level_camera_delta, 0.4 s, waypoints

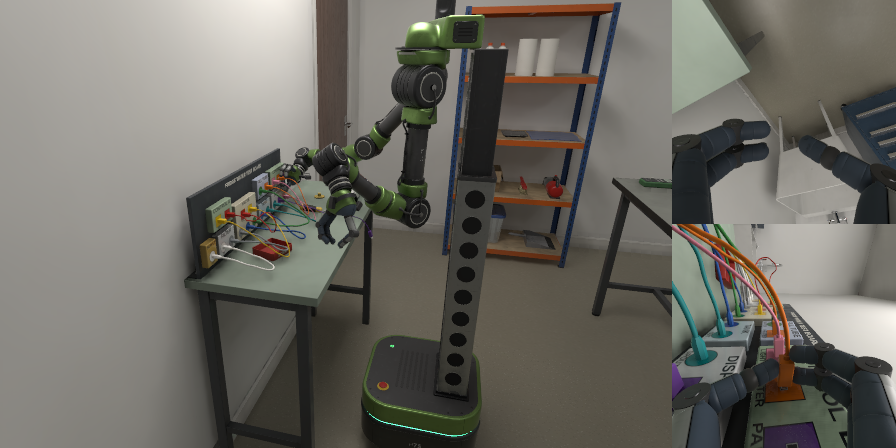R -232 518 1806, -33 -12 -94, 15 -99 8, 8, tips 0 -12 129, 12 13 131, -12 12 131. L -5 492 1064, -17 95 -25, 69 -6 -72, 26, tips 0 22 129, 12 -21 131, -12 -21 130. Base. Camera 1544, 0 37 93, 100 0 0

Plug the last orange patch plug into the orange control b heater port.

R492500503500502500492t500504498i500496498m500495498 L499500500500500500499t500499500i500500500m500500500 B500500500
